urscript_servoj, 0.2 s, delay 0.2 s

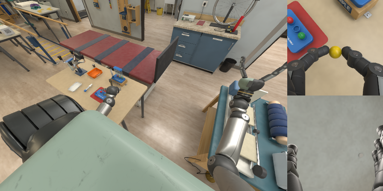R joints 30 -1 11 69 -22 40 -126, 774 -237 1308, 63 10 77, 26 91 -33, 126, tips 0 -75 145, 23 74 147, 0 74 147, -23 74 147. L joints -18 18 16 110 19 -64 113, 447 561 914, 43 53 -73, 74 -67 -5, 19, tips 0 20 145, 23 -99 133, 0 -17 146, -23 -94 137. Torso joints 872. Base. Head 32 53. Camera 116 40 1589, 50 32 -80, 53 -85 0
servoj([0.5268, -0.0211, 0.1870, 1.2112, -0.3782, 0.7004, -2.1926]) # right
rq_move(0) # right
set_thumb([0.000, -0.075, 0.145]) # right
set_index([0.023, 0.074, 0.147]) # right
set_middle([0.000, 0.074, 0.147]) # right
set_ring([-0.023, 0.074, 0.147]) # right
servoj([-0.3105, 0.3128, 0.2822, 1.9209, 0.3267, -1.1121, 1.9794]) # left
rq_move(217) # left
set_thumb([0.000, 0.020, 0.145]) # left
set_index([0.023, -0.099, 0.133]) # left
set_middle([0.000, -0.017, 0.146]) # left
set_ring([-0.023, -0.094, 0.137]) # left
set_torso([0.872])
set_base([0.000, 0.000, 0.0000])
set_head([0.5591, 0.9330])

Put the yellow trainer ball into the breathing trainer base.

servoj([0.5270, -0.0214, 0.1869, 1.2101, -0.3780, 0.7012, -2.1929]) # right
servoj([-0.2428, 0.3104, 0.4529, 1.7447, 0.2685, -1.0739, 2.0225]) # left
rq_move(246) # left
set_thumb([0.000, 0.018, 0.144]) # left
set_middle([0.000, -0.015, 0.146]) # left
set_ring([-0.023, -0.097, 0.133]) # left
set_head([0.5578, 0.9330])
